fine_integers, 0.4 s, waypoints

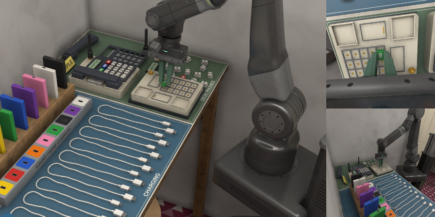R 435 56 66, -4 12 -99, 94 34 0, 12. Base. Camera -466 1027 1013, 53 -57 -63, -71 -70 3
43521,5550,6570,-17387,-24832,-1157,1232,0,0,0

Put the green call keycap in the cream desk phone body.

43447,5805,6582,-16918,-25061,-1198,988,-16,3,0
